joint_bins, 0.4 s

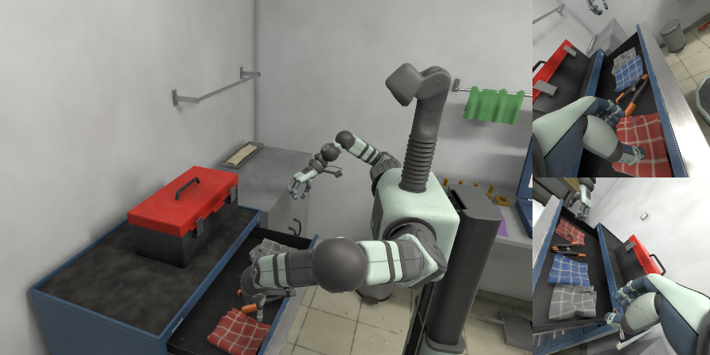R joints 147 110 62 138 72 -9 -86, 363 -306 1076, 17 12 -98, 80 56 20, 22, tips 13 22 104, 18 57 105, 3 56 105, -11 57 103. L joints 130 45 27 116 15 -17 -91, 432 174 977, -5 3 -100, -34 94 5, 57, tips 13 -4 105, 18 -73 105, 3 -73 105, -10 -74 102. Torso joints 797. Base. Camera 302 894 1734, 14 -89 -44, -99 -16 2

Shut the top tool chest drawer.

128 128 128 128 128 128 128 69 128 128 128 128 128 128 128 128 128 128 128 128 147 174 110 149 128 146 134 137 128 124 128 128 133 128 128 133 128 128 133 128 128 128 128 128
